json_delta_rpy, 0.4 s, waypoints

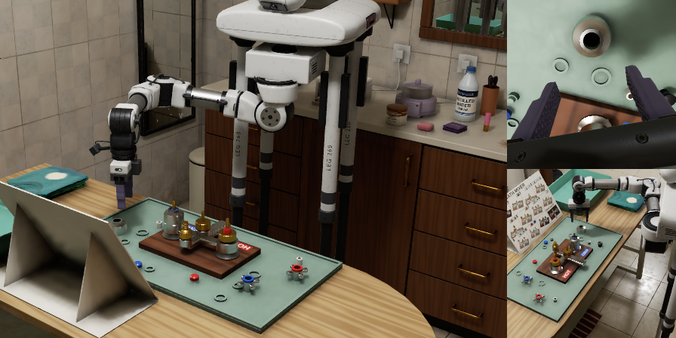R 662 -281 118, 0 0 -100, -96 -27 0, 70. Base. Camera 2271 661 935, -88 -31 -36, -35 94 3

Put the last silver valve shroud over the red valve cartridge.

{"arm": {"position": {"x": 3.0, "y": -29.3, "z": -35.2}, "rotation": {"roll": -0.4, "pitch": -0.2, "yaw": 0.9}}}
